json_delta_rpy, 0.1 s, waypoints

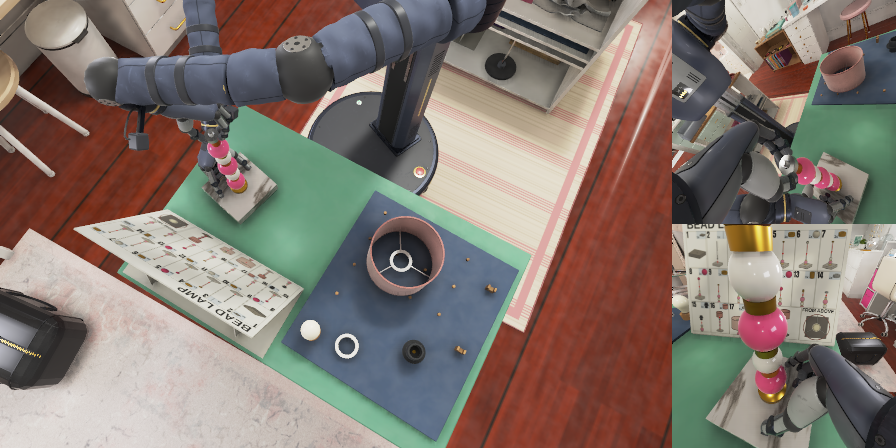R 548 40 43, -14 57 -81, 97 24 0, 58, tips 16 -3 125, 15 97 126, 6 43 75, -10 41 66, -22 39 59. L 543 56 301, -1 -1 -100, 93 -36 -1, 23, tips 16 -26 124, 24 -65 125, 5 -64 125, -10 -43 56, -22 -42 50. Base. Camera 602 554 1081, -18 -24 -95, -80 60 0

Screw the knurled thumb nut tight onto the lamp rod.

{"right": {"position": {"x": 0.7, "y": -1.0, "z": -12.6}, "rotation": {"roll": -0.6, "pitch": -0.4, "yaw": -0.6}, "grip": 0.46, "thumb": {"thumb_x": -7.3, "thumb_y": 12.4, "thumb_z": 0.5}, "index": {"index_x": -1.7, "index_y": 0.7, "index_z": -0.7}, "middle": {"middle_x": 0.0, "middle_y": 0.0, "middle_z": 0.1}, "ring": {"ring_x": 0.0, "ring_y": 0.0, "ring_z": 0.1}, "little": {"little_x": 0.2, "little_y": 0.0, "little_z": 0.0}}, "left": {"position": {"x": 3.1, "y": 0.8, "z": -1.8}, "rotation": {"roll": 0.4, "pitch": -0.3, "yaw": 2.0}, "grip": 0.28, "thumb": {"thumb_x": 0.0, "thumb_y": 2.5, "thumb_z": 0.0}, "index": {"index_x": 0.0, "index_y": -3.0, "index_z": 0.0}, "middle": {"middle_x": 0.0, "middle_y": -3.0, "middle_z": 0.0}, "ring": {"ring_x": -0.3, "ring_y": 0.6, "ring_z": 0.3}, "little": {"little_x": 0.6, "little_y": 0.9, "little_z": 1.6}}, "base": {"forward": 0.0, "left": 0.1, "turn_left": 0.0}}
